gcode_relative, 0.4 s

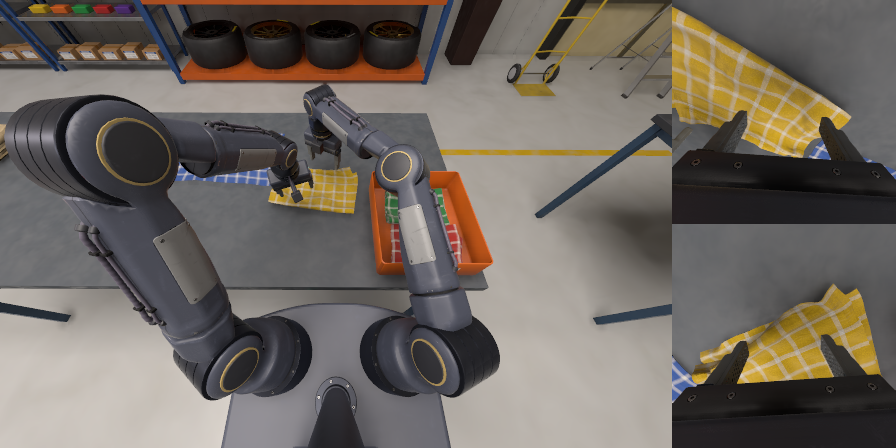R 651 40 895, 9 -1 -100, -46 -89 -3, 88. L 518 128 902, 33 -1 -95, -28 96 -11, 88. Base. Head 0 58. Camera 42 0 1451, 53 0 -85, 0 -100 0

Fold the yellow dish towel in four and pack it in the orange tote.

T1 G91 G1 X-1.6 Y21.3 Z-4.5 A-1.3 B-0.5 C12.6 S87.8
T2 G91 G1 X-9.0 Y-32.2 Z-8.1 A4.0 B-3.4 C-12.4 S87.6
